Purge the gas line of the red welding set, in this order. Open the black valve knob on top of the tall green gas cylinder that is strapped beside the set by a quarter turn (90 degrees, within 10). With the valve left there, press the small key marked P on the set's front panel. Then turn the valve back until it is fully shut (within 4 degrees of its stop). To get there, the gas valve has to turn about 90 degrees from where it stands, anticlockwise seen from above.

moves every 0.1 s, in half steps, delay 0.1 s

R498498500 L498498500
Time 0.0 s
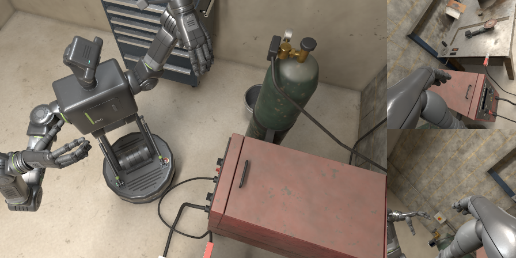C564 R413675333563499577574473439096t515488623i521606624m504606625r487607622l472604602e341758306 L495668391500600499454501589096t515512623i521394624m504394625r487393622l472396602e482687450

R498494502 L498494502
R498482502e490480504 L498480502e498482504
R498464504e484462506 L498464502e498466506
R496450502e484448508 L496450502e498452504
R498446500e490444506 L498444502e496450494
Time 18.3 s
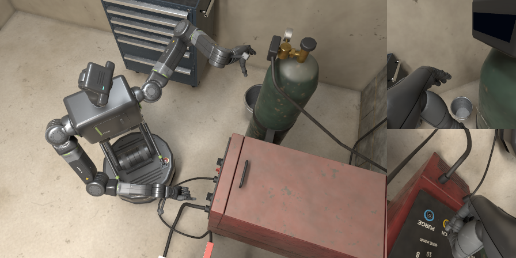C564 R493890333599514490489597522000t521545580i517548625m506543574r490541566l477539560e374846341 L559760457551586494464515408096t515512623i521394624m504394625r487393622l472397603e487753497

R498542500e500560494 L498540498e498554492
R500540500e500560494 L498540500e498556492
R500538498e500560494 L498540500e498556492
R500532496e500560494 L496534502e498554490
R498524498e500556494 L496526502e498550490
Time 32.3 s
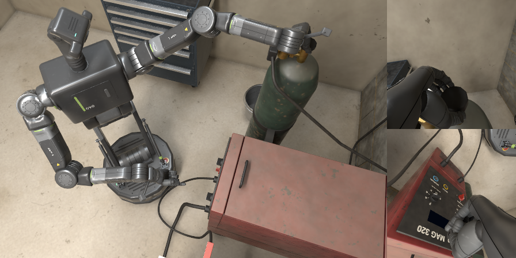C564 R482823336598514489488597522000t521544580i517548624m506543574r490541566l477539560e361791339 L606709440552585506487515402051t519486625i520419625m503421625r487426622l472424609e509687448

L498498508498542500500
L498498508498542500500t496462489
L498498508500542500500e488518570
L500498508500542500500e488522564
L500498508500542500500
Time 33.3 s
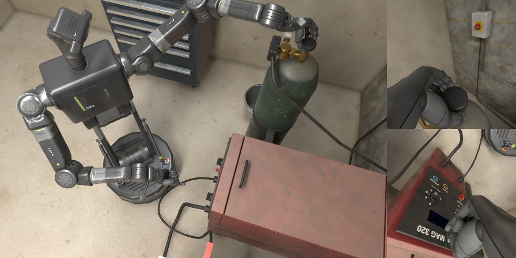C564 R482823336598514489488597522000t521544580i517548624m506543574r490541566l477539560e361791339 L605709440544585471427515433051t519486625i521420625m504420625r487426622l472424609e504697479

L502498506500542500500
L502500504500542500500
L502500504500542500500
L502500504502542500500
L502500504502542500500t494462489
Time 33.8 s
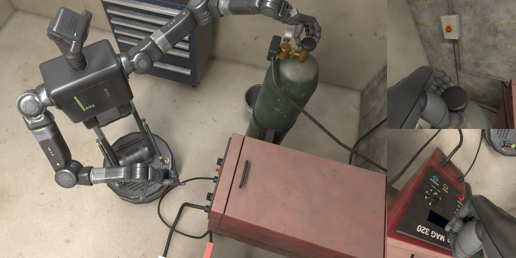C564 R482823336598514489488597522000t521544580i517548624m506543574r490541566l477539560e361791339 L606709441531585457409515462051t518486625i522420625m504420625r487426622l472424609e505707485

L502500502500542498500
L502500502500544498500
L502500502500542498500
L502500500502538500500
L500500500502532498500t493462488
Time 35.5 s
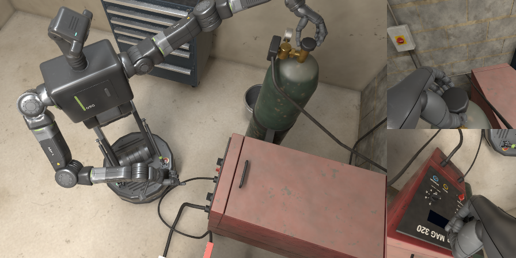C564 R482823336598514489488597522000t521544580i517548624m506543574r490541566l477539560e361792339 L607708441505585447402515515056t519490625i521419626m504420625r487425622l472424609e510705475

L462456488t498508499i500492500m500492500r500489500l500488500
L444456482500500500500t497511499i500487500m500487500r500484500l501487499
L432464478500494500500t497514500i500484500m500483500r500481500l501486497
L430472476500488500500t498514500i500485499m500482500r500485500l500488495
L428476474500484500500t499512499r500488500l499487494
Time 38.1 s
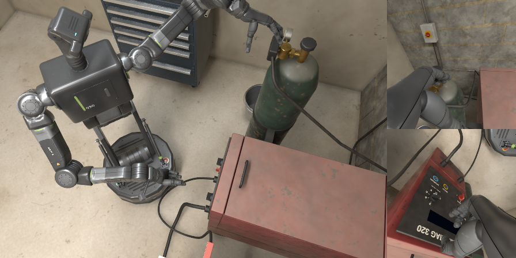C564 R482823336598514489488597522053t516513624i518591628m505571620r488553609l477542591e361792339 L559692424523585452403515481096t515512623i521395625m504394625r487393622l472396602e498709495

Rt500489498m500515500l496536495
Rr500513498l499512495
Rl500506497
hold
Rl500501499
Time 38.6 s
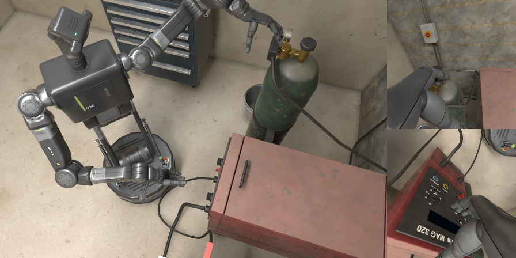C564 R482823336598514489488597522096t515488623i521606624m504606626r488605622l472603603e361792339 L559692424523585452403515481096t515512623i521395625m504394625r487393622l472396602e498709495

hold
hold
hold
hold
hold
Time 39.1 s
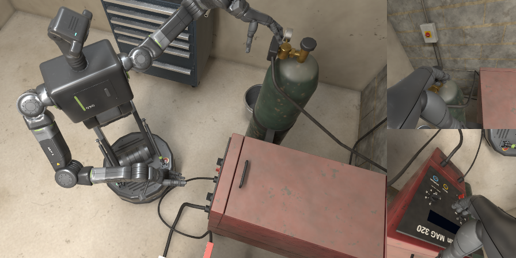C564 R482823336598514489488597522096t515487623i521606624m504606626r488607622l473601604e361792339 L559692424523585452403515481096t515512623i521395625m504394625r487393622l472396602e498709495

hold
hold
hold
hold
hold
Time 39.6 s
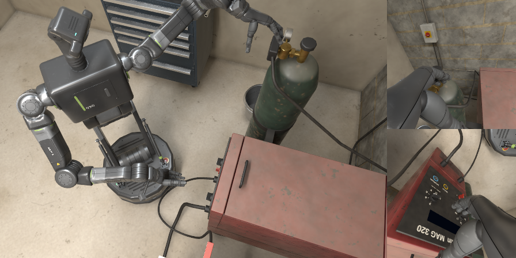C564 R482823336598514489488597522096t515487623i521606624m504606626r488607622l473601604e361792339 L559692424523585452403515481096t515512623i521395625m504394625r487393622l472396602e498709495

done
